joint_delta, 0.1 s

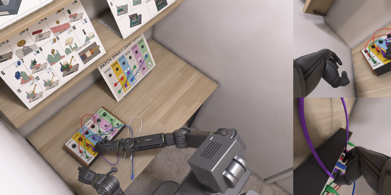R joints 33 4 -61 58 -47 -11 5, 614 70 872, 93 -6 -37, 6 100 0, 16, tips 15 18 91, 14 57 92, 5 36 65, -9 34 54, -18 33 48. L joints -2 9 -3 127 -11 -72 22, 495 245 1007, 33 9 -94, -91 -25 -34, 12, tips 14 -22 90, 14 -57 92, 5 -37 62, -8 -34 55, -18 -33 50. Torso joints 843. Base. Camera 154 285 2187, 30 -41 -86, -75 -66 6

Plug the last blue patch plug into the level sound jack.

R500524467549538465488496t500503499i500500500m501500497r500500500l501500501 L499500500500500500500500t499500500i500500500m500500500r500500500l500500500 B500500500
